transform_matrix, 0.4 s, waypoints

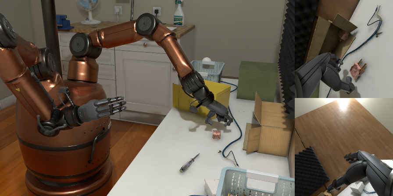R 389 -278 257, 69 71 16, 65 -70 31, 81, tips 13 -10 103, 18 89 104, 3 90 105, -11 90 102. L 652 96 45, -2 23 -97, -99 -12 -1, 27, tips 13 -12 90, 13 -66 92, 5 -36 62, -8 -34 55. Camera 764 -1053 585, -32 88 -35, 94 34 0
right matrix: -0.333 0.646 0.686 0.389 0.113 -0.695 0.710 -0.278 0.936 0.314 0.159 0.257; gripper: 0.081; thumb: 0.013 -0.010 0.103; index: 0.018 0.089 0.104; middle: 0.003 0.090 0.105; ring: -0.011 0.090 0.102
left matrix: 0.121 -0.993 -0.018 0.652 -0.965 -0.121 0.231 0.096 -0.231 -0.011 -0.973 0.045; gripper: 0.027; thumb: 0.013 -0.012 0.090; index: 0.013 -0.066 0.092; middle: 0.005 -0.036 0.062; ring: -0.008 -0.034 0.055

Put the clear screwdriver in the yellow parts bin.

right matrix: -0.333 0.646 0.686 0.388 0.113 -0.695 0.710 -0.278 0.936 0.314 0.159 0.257
left matrix: -0.092 -0.996 -0.008 0.615 -0.986 0.092 -0.139 -0.036 0.140 -0.005 -0.990 0.054; thumb: 0.013 -0.012 0.091
